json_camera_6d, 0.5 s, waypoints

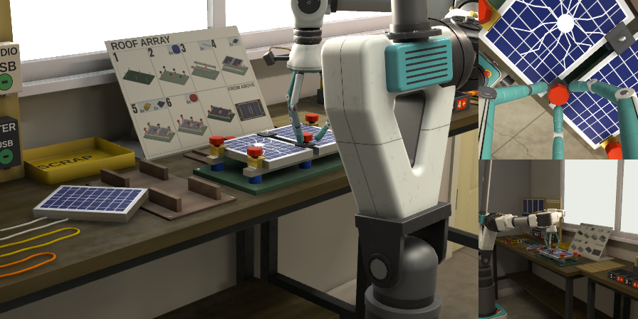R 145 -53 1745, 1 96 28, 49 -25 84, 37, tips 0 -25 199, 21 13 199, -22 12 200. Base. Camera 525, 0 -96 -29
{"arm": {"position": [0.145, -0.053, 1.745], "rotation": [-0.872, -0.134, 0.471, 0.490, -0.250, 0.835], "gripper": 0.037, "thumb": [0.000, -0.025, 0.199], "index": [0.021, 0.013, 0.199], "middle": [-0.022, 0.012, 0.200]}, "base": [0.000, 0.000, 0.000]}

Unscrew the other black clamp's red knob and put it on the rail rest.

{"arm": {"position": [0.145, -0.053, 1.745], "rotation": [0.219, -0.280, 0.935, 0.976, 0.054, -0.212], "gripper": 0.037, "thumb": [0.000, -0.025, 0.199], "index": [0.021, 0.012, 0.199], "middle": [-0.021, 0.013, 0.200]}, "base": [0.000, 0.000, 0.000]}
